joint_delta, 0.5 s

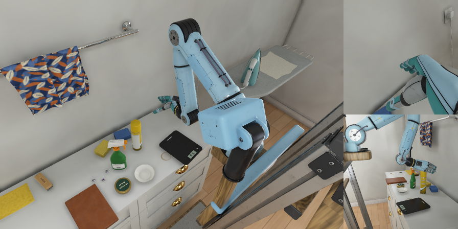R joints 3 57 -1 144 1 -90 70, 678 -63 283, 71 50 -49, 60 -80 6, 88, tips 15 -3 125, 21 100 126, 4 100 125, -12 101 122, -27 98 106. Torso joints 873. Camera -37 527 1137, 51 -50 -70, -65 -76 6

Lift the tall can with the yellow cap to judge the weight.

R423551499486505596410499t500499498i500498499m500498500r500499500l500502500
